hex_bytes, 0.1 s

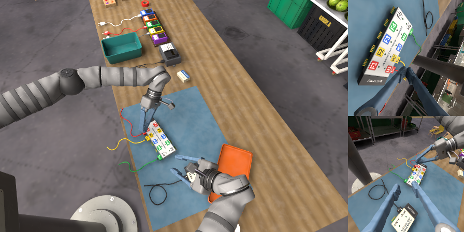R 0 712 213, -62 62 48, 34 -33 88, 34. L -157 797 404, -33 74 -59, -43 -67 -60, 0. Camera 871, -2 86 51, 100 2 0

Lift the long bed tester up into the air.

800800800800800800BA07D67B57CF9088038C4AD6
